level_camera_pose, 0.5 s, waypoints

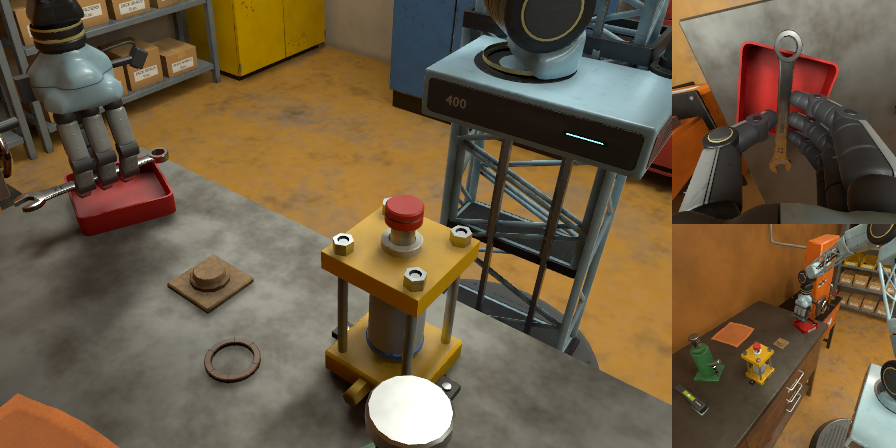R -327 437 736, 3 100 -1, 61 -3 -79, 11, tips 0 -20 176, 30 15 178, 0 15 178, -30 14 178. Base. Camera 1398, 0 58 81, 100 0 0
R418609434503600499561497421011t500500500i500500500m500500500r500500500 B500500500

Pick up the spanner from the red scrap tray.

R427603432504600499566497425000t500524489i500490496m500486494r500487495
